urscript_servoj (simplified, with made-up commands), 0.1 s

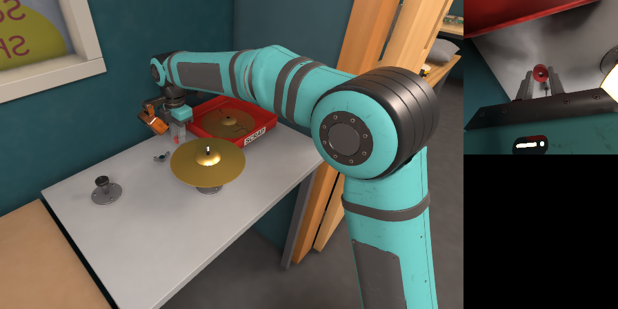R joints 24 22 85 0 73 -97, 795 -329 56, 0 0 -100, -95 30 0, 28. Camera 329 241 587, 33 -69 -64, -89 -45 2
servoj([0.4233, 0.3769, 1.4803, 0.0063, 1.2767, -1.6899])
rq_move(189)

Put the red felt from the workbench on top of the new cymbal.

servoj([0.4224, 0.3474, 1.4050, 0.0059, 1.3817, -1.6882])
rq_move(195)
